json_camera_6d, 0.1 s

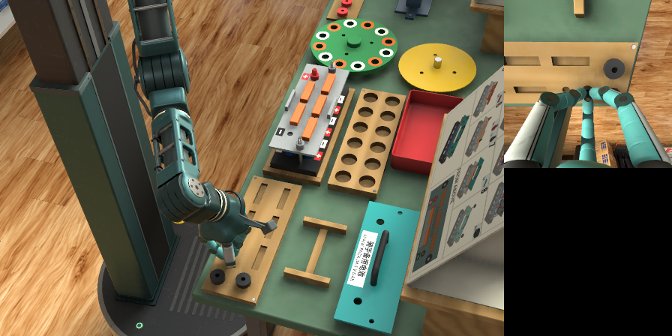R -46 168 1310, 8 67 73, -76 52 -40, 6, tips 0 -12 152, 10 6 152, -10 6 152. Base. Camera 1114, -8 -67 -74
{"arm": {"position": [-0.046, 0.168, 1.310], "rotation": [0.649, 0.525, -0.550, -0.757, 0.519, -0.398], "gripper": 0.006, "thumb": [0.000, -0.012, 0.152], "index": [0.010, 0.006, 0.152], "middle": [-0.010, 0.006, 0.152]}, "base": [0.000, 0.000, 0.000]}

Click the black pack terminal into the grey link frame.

{"arm": {"position": [-0.046, 0.158, 1.302], "rotation": [0.649, 0.525, -0.550, -0.757, 0.519, -0.398], "gripper": 0.000, "thumb": [0.000, 0.003, 0.144], "index": [-0.011, -0.006, 0.139], "middle": [0.011, -0.006, 0.139]}, "base": [0.000, 0.000, 0.000]}
